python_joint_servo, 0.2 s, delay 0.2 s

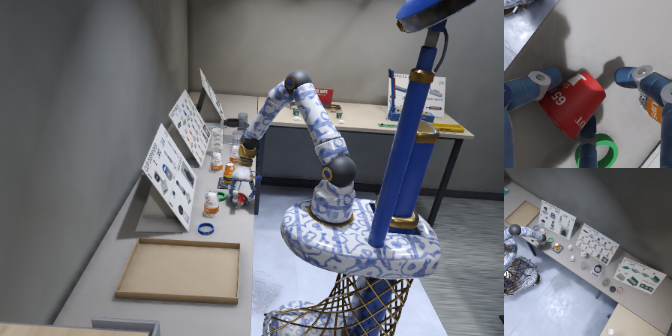R joints 56 42 15 113 16 38 -71, 392 -200 31, 11 36 -93, 96 20 19, 57, tips 0 -37 146, 32 18 146, -32 19 147. Torso joints 545. Base. Camera 359 1110 877, -1 -89 -46, -100 -3 7
arm.servo_j([0.983, 0.725, 0.270, 1.979, 0.274, 0.656, -1.238])
arm.gripper.move(0.057)
arm.move_thumb(0.000, -0.037, 0.146)
arm.move_index(0.032, 0.018, 0.146)
arm.move_middle(-0.032, 0.019, 0.147)
torso.move(0.545)
base.move(0.000, 0.000, 0.000)

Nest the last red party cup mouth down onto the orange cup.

arm.servo_j([0.463, 0.611, -0.056, 2.122, 0.043, 0.401, -0.804])
arm.gripper.move(0.058)
